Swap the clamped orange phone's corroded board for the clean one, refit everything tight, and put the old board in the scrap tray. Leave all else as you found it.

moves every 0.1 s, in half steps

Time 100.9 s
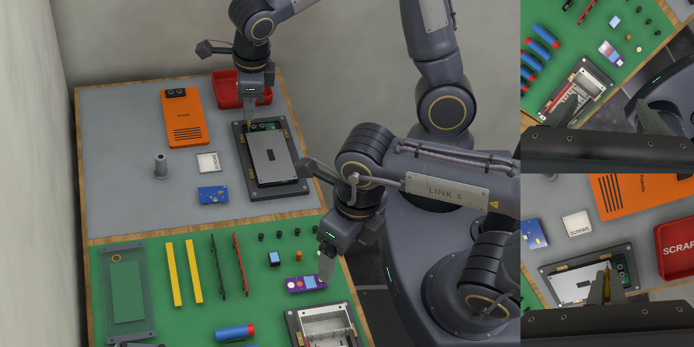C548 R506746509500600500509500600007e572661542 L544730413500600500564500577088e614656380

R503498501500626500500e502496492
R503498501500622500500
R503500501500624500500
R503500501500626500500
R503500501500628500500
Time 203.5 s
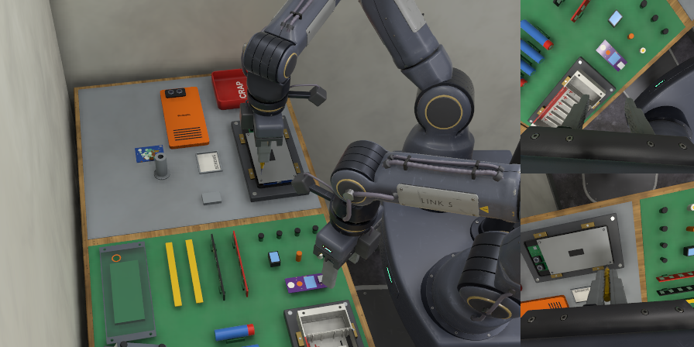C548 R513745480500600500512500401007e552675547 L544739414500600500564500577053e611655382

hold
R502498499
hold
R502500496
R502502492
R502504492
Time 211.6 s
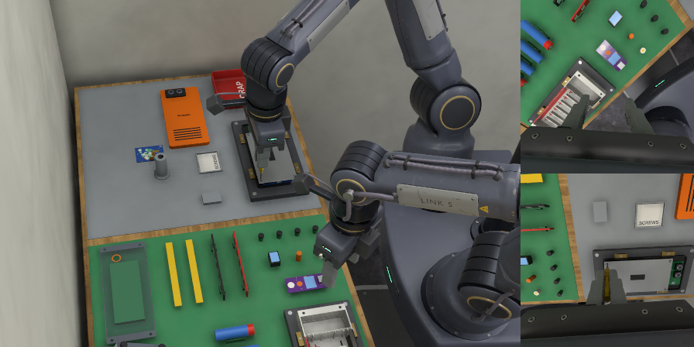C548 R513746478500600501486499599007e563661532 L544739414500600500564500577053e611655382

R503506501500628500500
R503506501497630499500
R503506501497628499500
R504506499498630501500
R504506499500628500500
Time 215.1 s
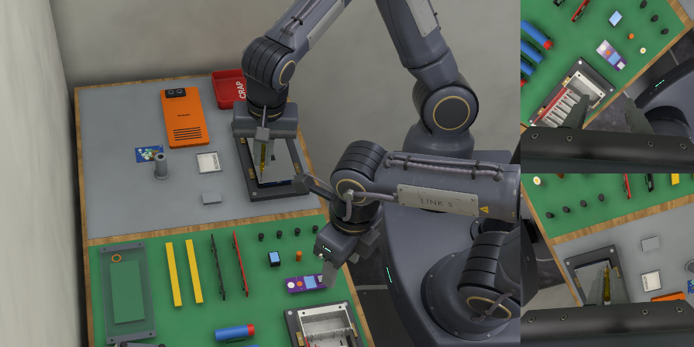C548 R513746478500600500401500487007e559666538 L544739414500600500564500577053e611655382

R503500501500376500500
R504500502500376500500
R504500502500374500500e478526524
R504498502500374500500
R503500501500374500500
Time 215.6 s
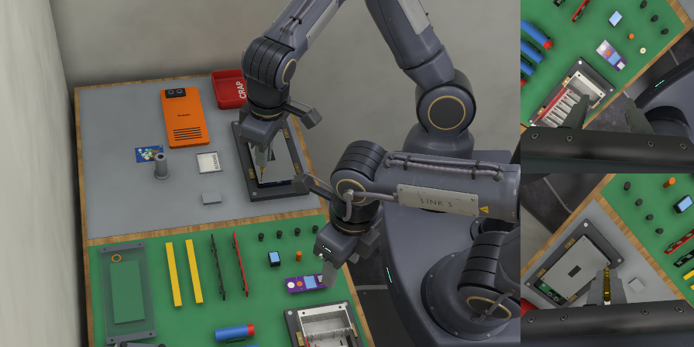C548 R513746478500600500467500406007e554671543 L544739414500600500564500577053e611655382

R503500501500384500500
R501506502498424501500
R501510502500480500500
R502508499500544500500
R502506499500596500500e512482485
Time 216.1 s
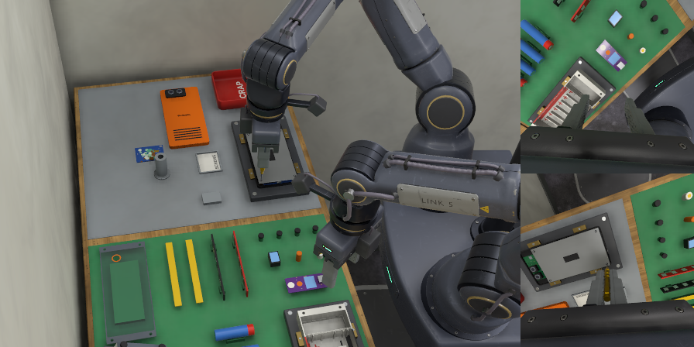C548 R513746478500600500490500400007e552674545 L544739414500600500564500577053e611655382

R502506499500622500500
R502506499500628500500
R502506499500628500500
R502506499500628500500
R502506499499630498500
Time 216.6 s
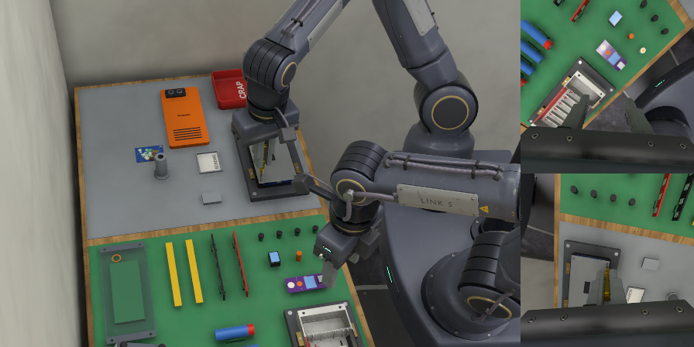C548 R513746478500600500406500465007e557668539 L544739414500600500564500577053e611655382

R500506500499630498500e512486482
R502506499500628500500
R503506501500628500500
R503506501498628501500
R501506502497626499500
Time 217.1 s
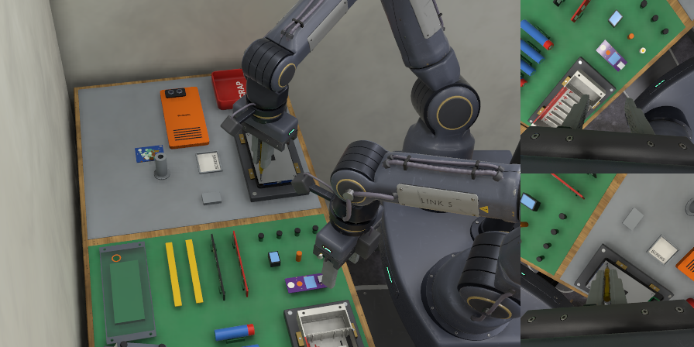C548 R513746478499600500427499569007e561663534 L544739414500600500564500577053e611655382

R501506502499628498500
R503506501499628498500e507492486
R503506501500628500500
R503506501500628500500
R503506501498628501500
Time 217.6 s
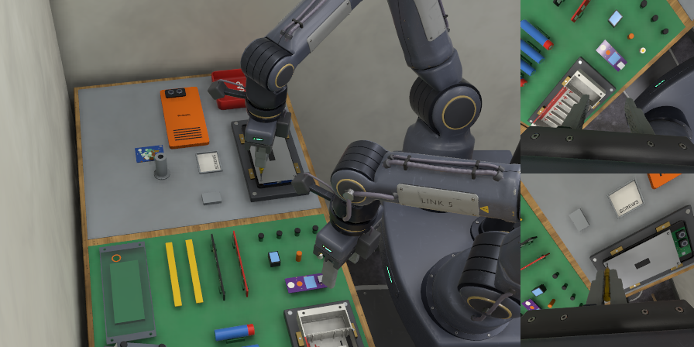C548 R513746479500600501531499595007e564660530 L544739414500600500564500577053e611655382

R503506501498630501500
R503506501498628501500
R503506501500628500500
R503506501498628501500
R503506501498628501500
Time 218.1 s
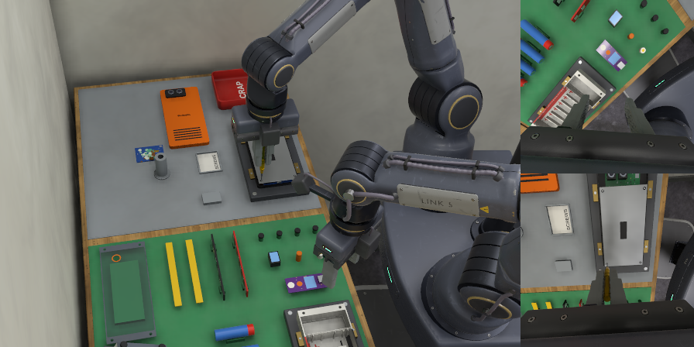C548 R513747479500600500599500514007e568658525 L544739414500600500564500577053e611655382

R503506501498626501500e507496488
R502506499500620500500
R502506499500578500500
R502506499500532500500
hold
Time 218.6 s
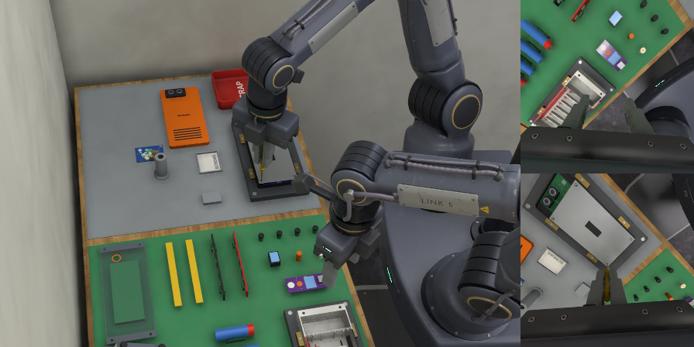C548 R513747479501600501586500449007e569657523 L544739414500600500564500577053e611655382

hold
R501506502498502501500
R501504502
R501500502
R500494500500494500500
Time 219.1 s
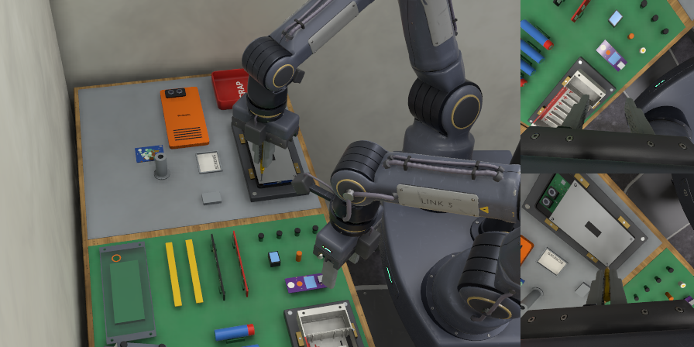C548 R513746479501600500586500449007e570657523 L544739414500600500564500577053e611655382

R500494500500452500500
R500494500498406501500
R501498502498380501500
R501498502500374500500
R500498500500376500500
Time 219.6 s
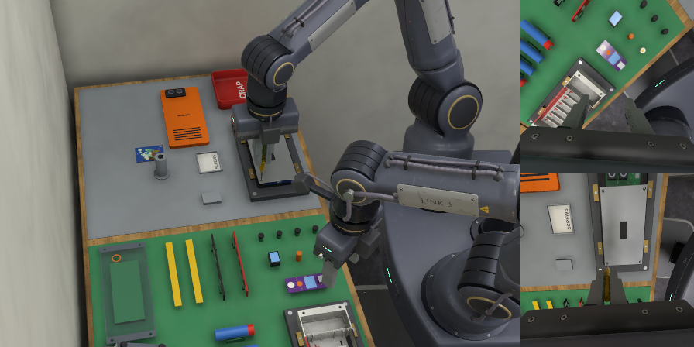C548 R513746479500600500594500535007e568658526 L544739414500600500564500577053e611655382

R500498500500378500500
R502500499500376500500
R502500499500374500500e484512520
R502500499500374500500
R500498500500374500500
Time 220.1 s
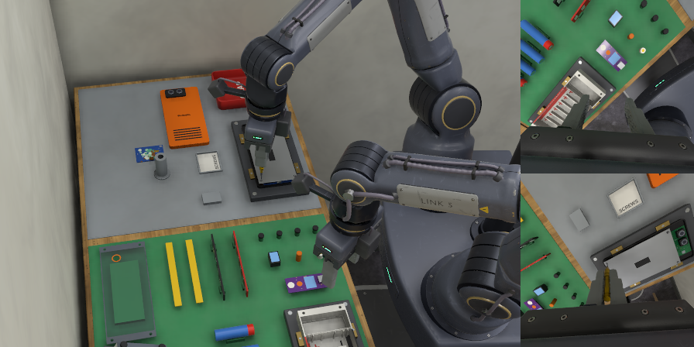C548 R513746478500600500510500599007e565660530 L544739414500600500564500577053e611655382

R502498499500378500500
R502498499500374500500
R502500499500376500500
R502500499500376500500
R504500499500376500500e483516521
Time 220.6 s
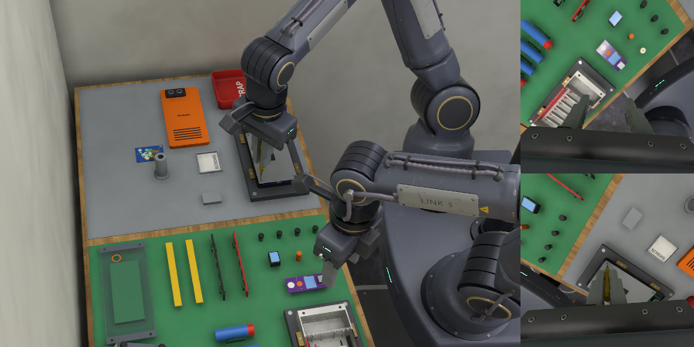C548 R513746478500600500415500552007e562663534 L544739414500600500564500577053e611655382

R504498499500372500500
R503498501500376500500
R503498501500378500500
R503500501500376500500
R504500502500376500500
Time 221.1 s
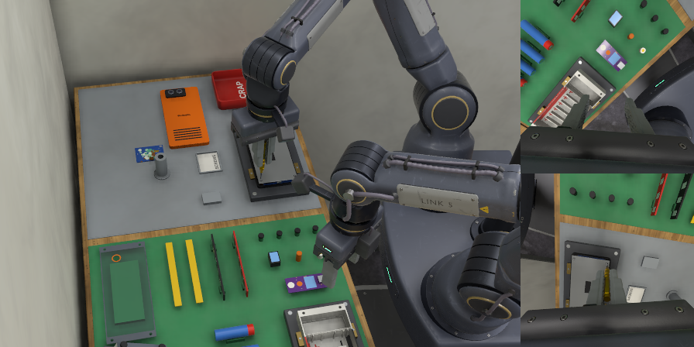C548 R513746478500600500416500446007e558667539 L544739414500600500564500577053e611655382

R504500502500376500500e478526524
R503498501500376500500
R503500501500374500500
R501500502500382500500
R503504501500426500500
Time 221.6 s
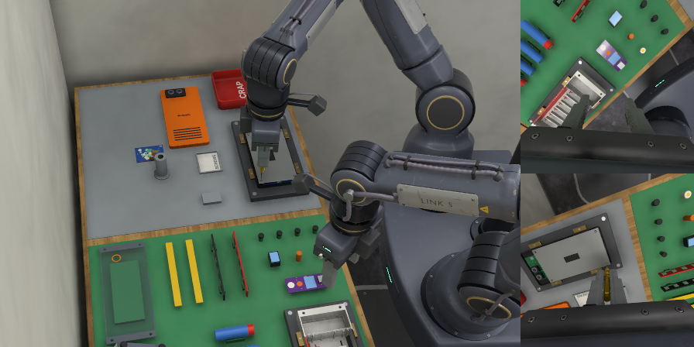C548 R513746478500600500506500400007e553674545 L544739414500600500564500577053e611655382

R503510501500476500500
R503508501500546500500
R502506499500596500500
R502506499500622500500e517478482
R502506499500628500500
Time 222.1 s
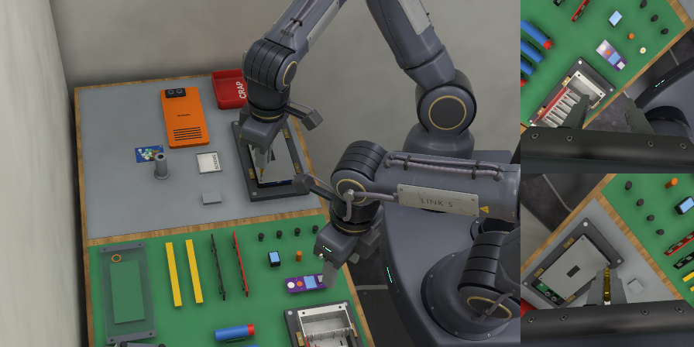C548 R513747478500600500448500414007e554671542 L544739414500600500564500577053e611655382

R500506500499630498500
R500506500499628498500
R502506499500628500500
R502506499500628500500
R503506501500628500500
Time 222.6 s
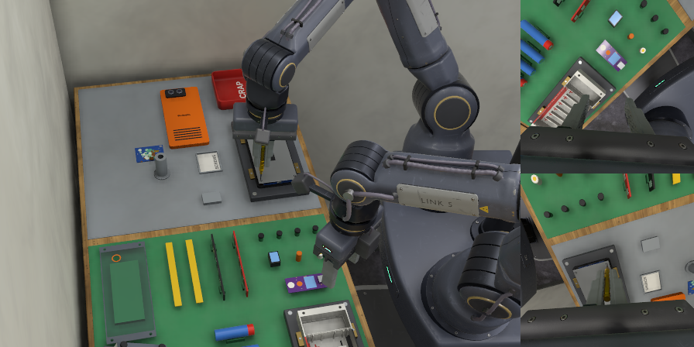C548 R513747478500600500400500510007e559665537 L544739414500600500564500577053e611655382

R503506501500626500500e510488486
R503506501500626500500
R501506502497626499500
R503506501497626499500
R503506501497628499500
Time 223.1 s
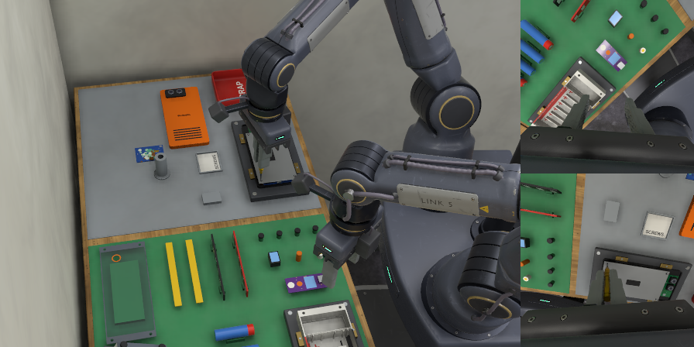C548 R513747478499600500465499594007e563662533 L544739414500600500564500577053e611655382

R503506501500628500500
R503506501500626500500
R503506501499626498500
R503506501497626499500
R503506501498628501500
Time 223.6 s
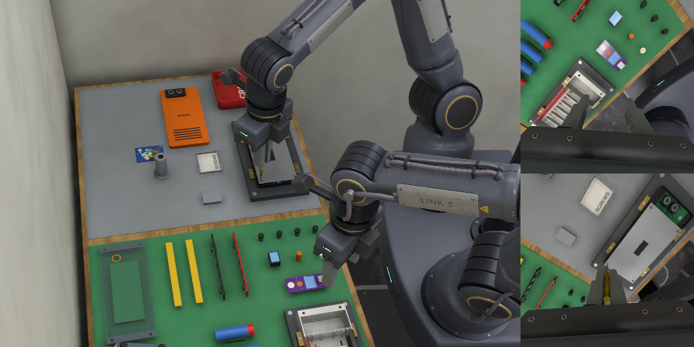C548 R513747479500600500569500572007e566659527 L544739414500600500564500577053e611655382

R504506502500628500500e508494487
R504506502500628500500
R503506501500628500500
R504506499498628501500
R504506499498618501500
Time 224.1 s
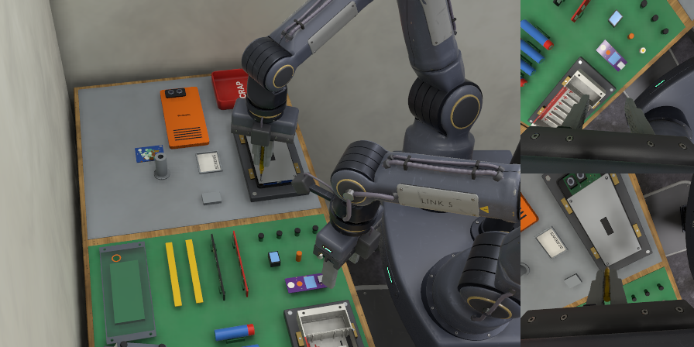C548 R513747479500600500595500470007e569657523 L544739414500600500564500577053e611655382

R504506499500578500500
R503506501500532500500
R503506501499508498500
hold
hold
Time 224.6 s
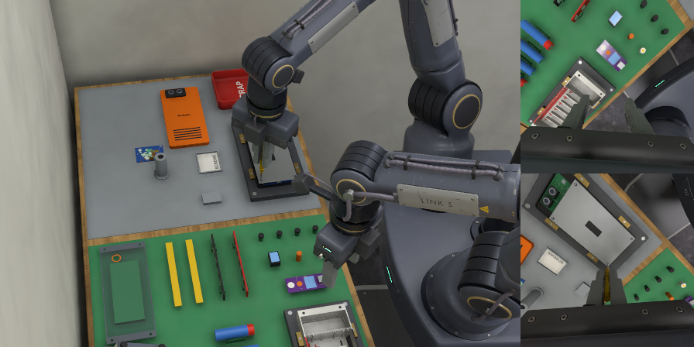C548 R513747479500600500586500449007e570656522 L544739414500600500564500577053e611655382

hold
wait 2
R503500501
R503492501500498500500
R506486501500480500500
R506482501498456501500
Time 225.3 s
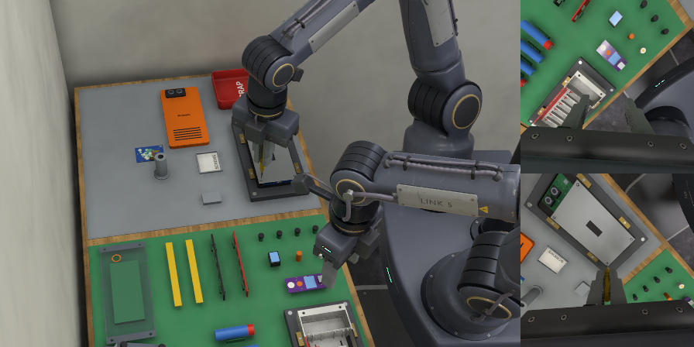C548 R513745479501600500588500453007e570656522 L544739414500600500564500577053e611655382

R508486502498424501500
R511490505500400500500
R512496504500388500500
R512498504500386500500
R512498504500384500500e496506522
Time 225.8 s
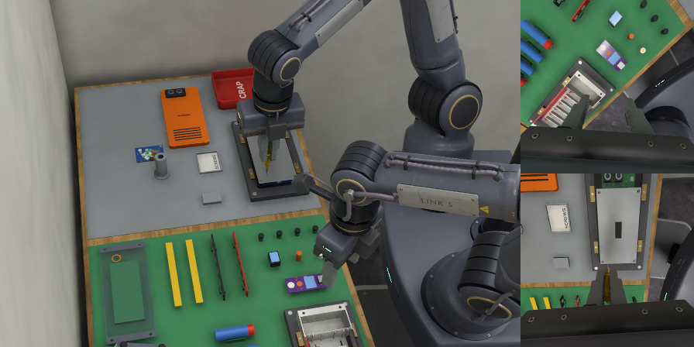C548 R516744479500600500593500537007e571657527 L544739414500600500564500577053e611655382

R512496504500384500500
R511498505500386500500
R511498502500384500500
R511500502500384500500
R512500504500384500500
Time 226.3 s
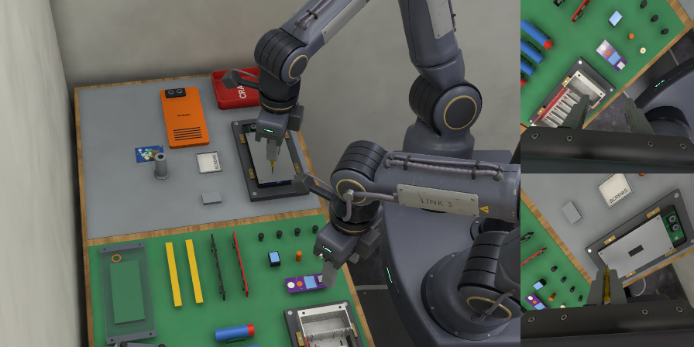C548 R518743480500600500516500599007e571658531 L544739414500600500564500577053e611655382

R512500504500384500500
R512500504500384500500
R512500504500384500500
R512500504500384500500
R512500504500384500500e493508519
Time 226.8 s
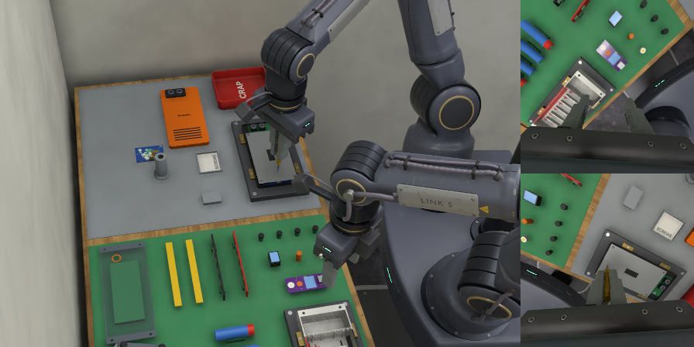C548 R521743481500600500423500564007e571659535 L544739414500600500564500577053e611655382

R511500502500382500500e493510519
R511500502500386500500e497508517
R512500504500386500500e498508516
R512500504500384500500
R512502504500384500500
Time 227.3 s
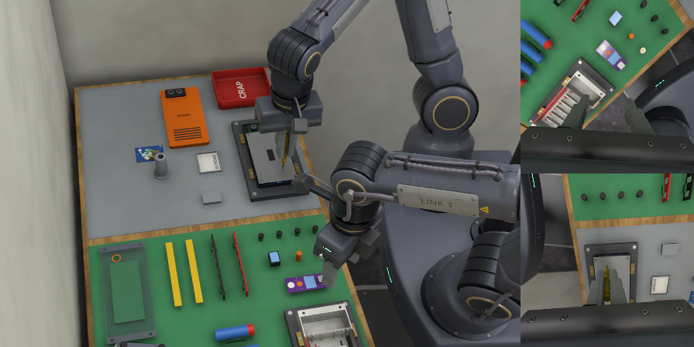C548 R524744482500600500406500466007e570661540 L544739414500600500564500577053e611656382

R512502504500386500500
R512502504500384500500
R511500502500386500500
R511500502500388500500
R509500503498406501500
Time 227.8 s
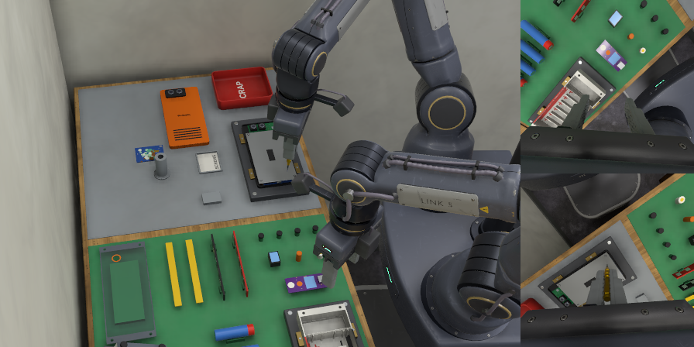C548 R526744482500600500481500402007e569663544 L544739414500600500564500577053e611655382

R508500502498428501500
R506500501500458500500e491508511
hold
R503500501500498500500
R503498501
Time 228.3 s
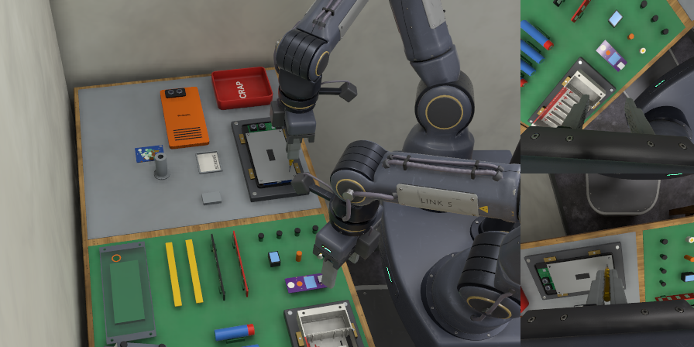C548 R527745483500600500515500401007e568665546 L544739414500600500564500577053e611655382

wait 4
R501500502
hold
hold
hold
R511500498
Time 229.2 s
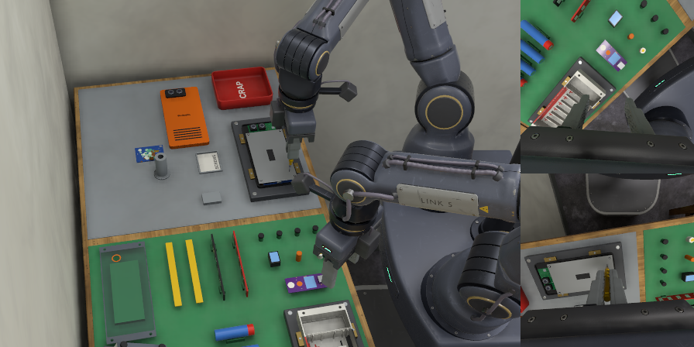C548 R527745483500600500515500401007e568664546 L544739414500600500564500577053e611655382

R518502495
R517504496
R511504498
R504508499
R503510501500508500500
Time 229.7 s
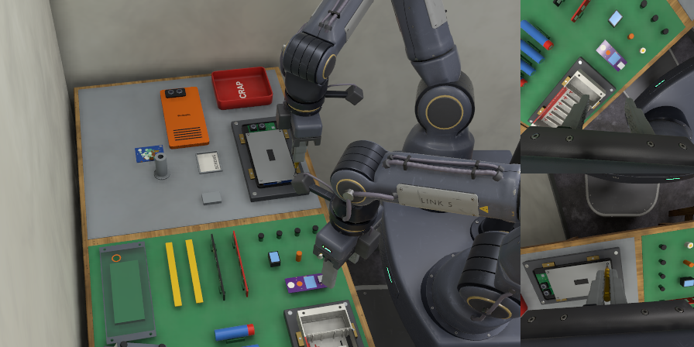C548 R530746482500600500515500401007e569664546 L544739414500600500564500577053e611655382

R502508499500548500500
R502506499500594500500
R502506499500622500500
R502506499500626500500
R500506500500626500500
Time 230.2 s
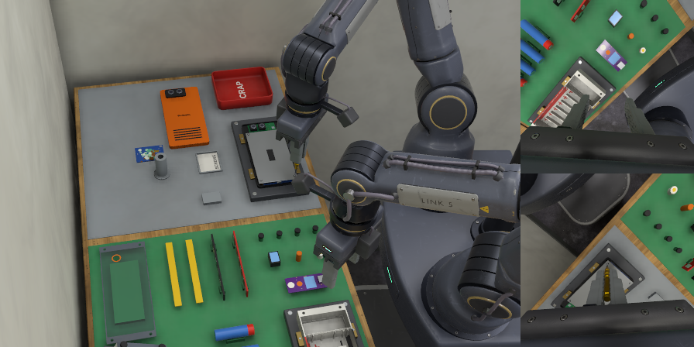C548 R530746482500600500442500419007e572661542 L544739414500600500564500577053e611655382

R500506500500628500500
R500506500500626500500
R498506501500626500500
R498506501500628500500
R499506503500626500500
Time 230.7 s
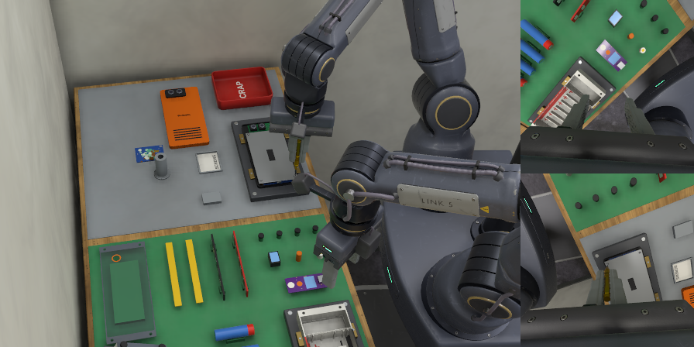C548 R529746481500600500401500517007e575658538 L544739414500600500564500577053e611655382

R499506503500628500500
R499506503500628500500
R499506503502626499500
R501506504502624499500
R502506503501624502500e503498493
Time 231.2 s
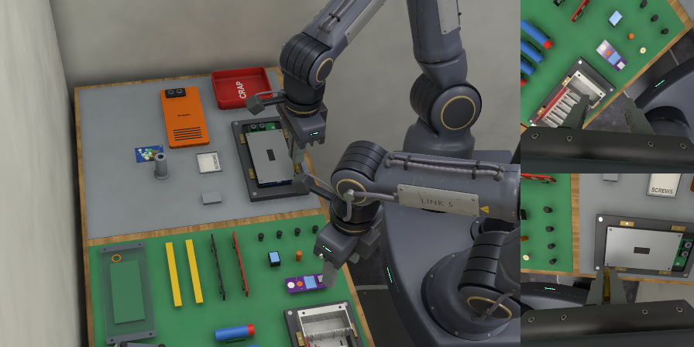C548 R529746482500600500472500596007e577657535 L544739414500600500564500577053e611655382

R502506503501628502500
R502506503500626500500
R502506503500624500500
R505506504500626500500
R504506502500626500500
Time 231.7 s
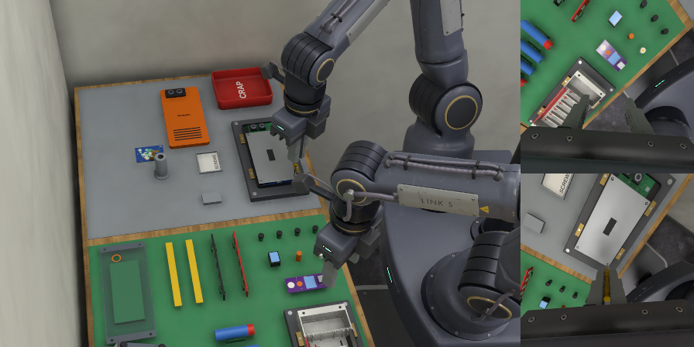C548 R529746482499600500575500566007e579656533 L544739414500600500564500577053e611655382

R504506502499626498500
R504506502499624498500
R506506501500626500500
R504506499500618500500
R503506501500576500500
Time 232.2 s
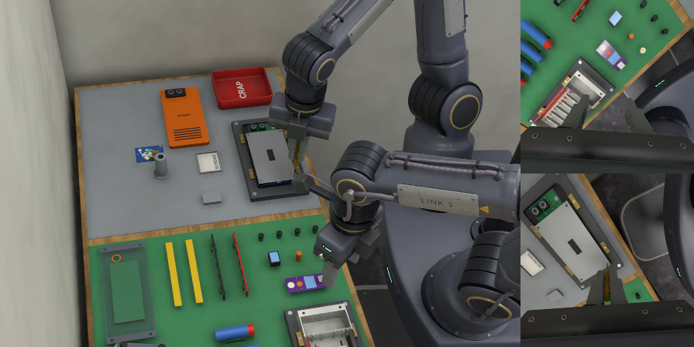C548 R529746482500600500593500464007e581655531 L544739414500600500564500577053e611655382

R503506501499532498500
hold
hold
hold
hold
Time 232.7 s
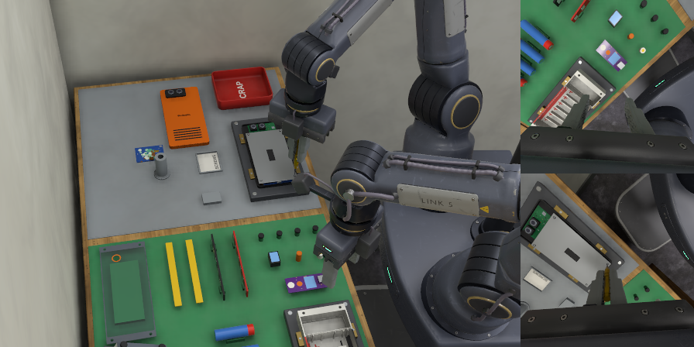C548 R529746482500600500587500451007e581654531 L544739414500600500564500577053e611655382

R503500501
R503494501500492500500
R501494502500450500500
R500496500500406500500
R500498500500380500500
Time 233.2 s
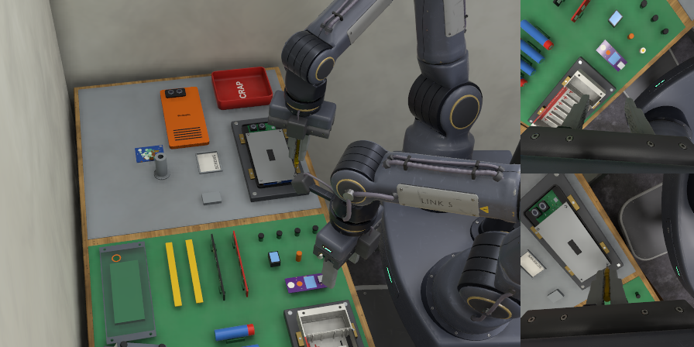C548 R529746482500600500598500482007e581655531 L544739414500600500564500577053e611655382

R500498500500374500500
R500498500500374500500
R500500500500376500500
R500500500500376500500
R502498499500374500500e490506514
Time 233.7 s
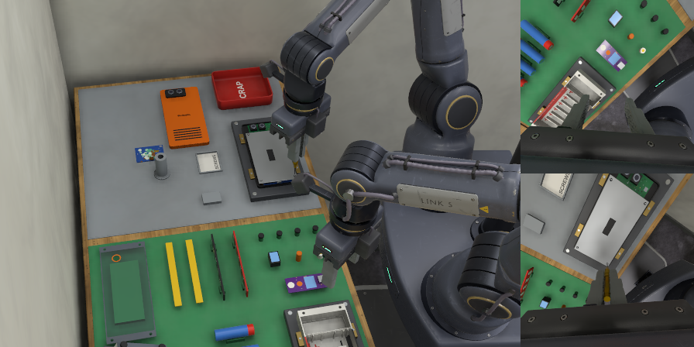C548 R529746482500600500559500581007e579656533 L544739414500600500564500577053e611655382

R502498499500374500500
R502500499500376500500
R502500499500376500500
R503498498500376500500
R503498498500374500500
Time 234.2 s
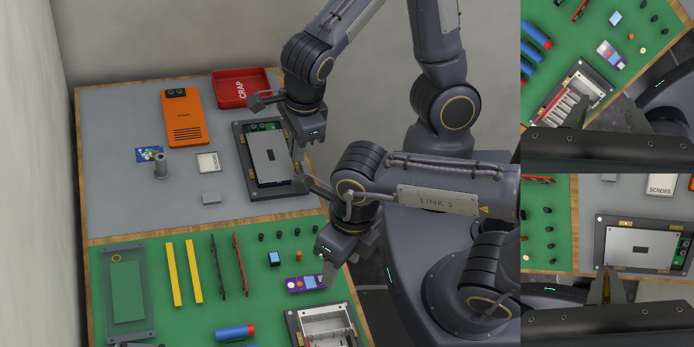C548 R529746482500600500453500588007e577657536 L544739414500600500564500577053e611655382

R502498499500376500500
R503500501500376500500
R504500499500376500500
R506500501500374500500
R504498502500374500500e489510517
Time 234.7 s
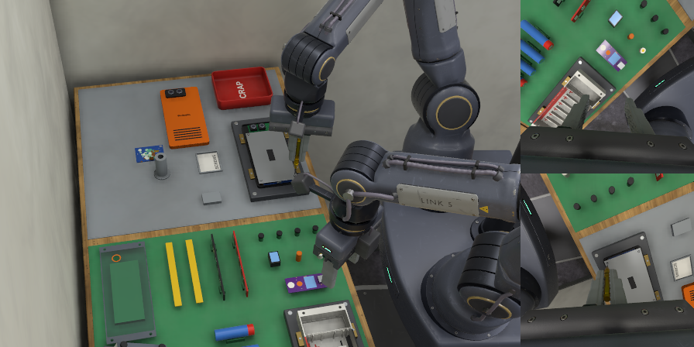C548 R529746482500600500400500497007e575658538 L544739414500600500564500577053e611655382

R504498502500372500500
R503500501500374500500
R503500501500376500500
R503498501500374500500
R503498501498374501500
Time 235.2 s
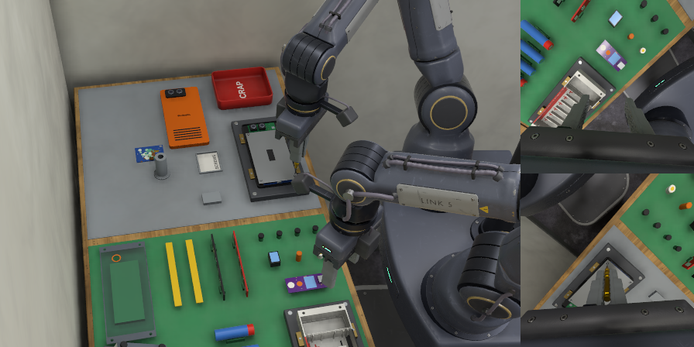C548 R530746482500600500460500408007e572661542 L544739414500600500564500577053e611655382

R501500502498382501500
R504506502500424500500
R503510501500480500500
R502508499500544500500
R502506499500596500500
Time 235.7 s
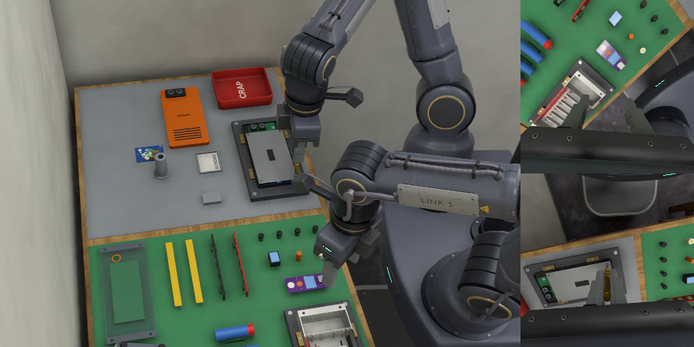C548 R530746482500600500502500400007e570662544 L544739414500600500564500577053e611655382

R502506499500620500500
R500506500500626500500
R500506500500630500500
R500506500500628500500e505494489
R500506500500628500500
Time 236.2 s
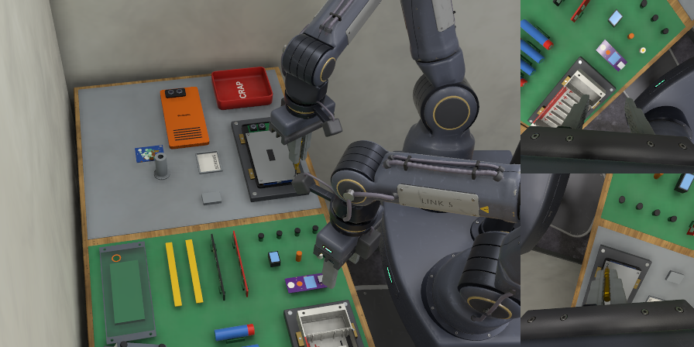C548 R530746482500600500412500452007e574660540 L544739414500600500564500577053e611655382

R498506501500628500500
R498506501500628500500
R499506503500630500500
R499506503500628500500
R499506503500626500500
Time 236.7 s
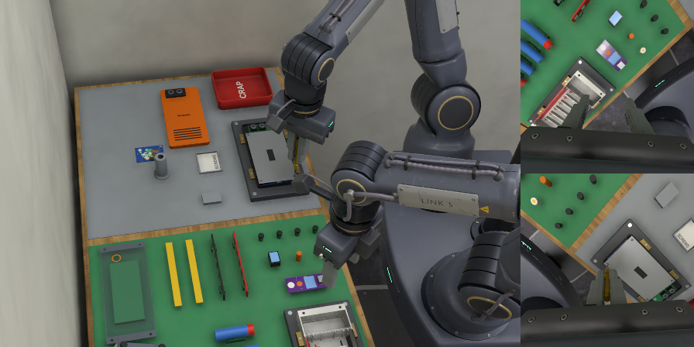C548 R529746482500600499419500558007e576658537 L544739414500600500564500577053e611655382

R501506504502628499500
R502506503502630499500
R502506503502626499500
R502506503500626500500
R502506503500628500500
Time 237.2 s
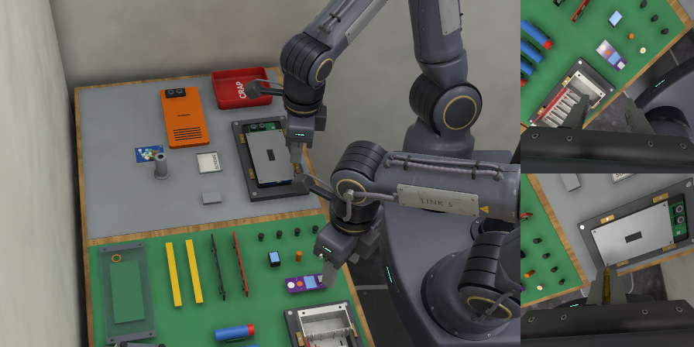C548 R529746482500600500517500599007e578656534 L544739414500600500564500577053e611655382

R504506502500628500500
R504506502502626499500
R504506502500626500500
R504506502500630500500
R504506502500630500500
